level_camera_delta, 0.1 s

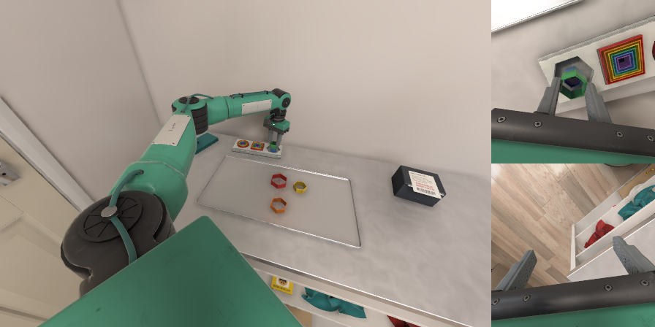R 577 287 -162, 0 100 0, -67 0 74, 110. L 135 491 722, 0 100 0, -71 0 70, 35. Base. Head 48 41. Camera 552, 0 65 76, 100 0 0

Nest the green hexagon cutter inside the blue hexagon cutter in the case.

R500500500 L501505501500500500496 B500500500 E500500
